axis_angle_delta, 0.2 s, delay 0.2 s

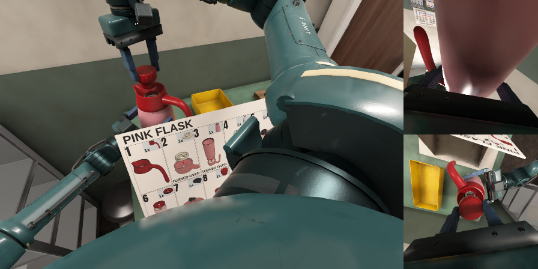R 439 -287 331, -1 -1 -100, 6 100 -1, 52. L 439 -288 192, -3 -98 20, 100 -3 0, 107. Base. Head -51 48. Camera 79 -62 542, 41 -52 -75, -78 -62 0

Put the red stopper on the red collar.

right position: -0.1 -0.1 -2.9; rotation: -0.11 -0.36 -0.93 0.1; gripper: 4.2
left position: 0.0 0.0 0.1; rotation: -0.68 0.71 -0.18 0.1; gripper: 9.7
base: 0.0 0.0 0.0
